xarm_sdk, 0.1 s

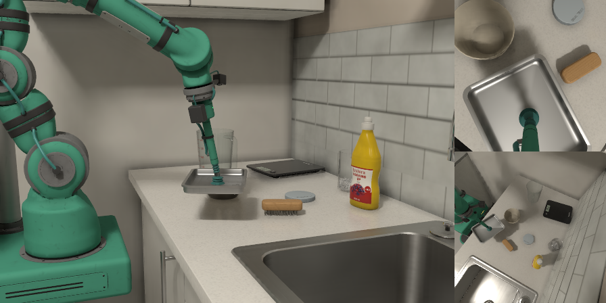R 405 3 76, 21 4 -98, 75 -65 14, 0. Camera 80 -1001 345, 32 93 -18, 95 -32 0
arm.set_servo_cartesian([405.0, 2.9, 76.5, 172.0, -9.7, 50.5])
arm.set_gripper_position(0)

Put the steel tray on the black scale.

arm.set_servo_cartesian([443.7, 40.1, 88.6, 172.0, -10.4, 54.0])
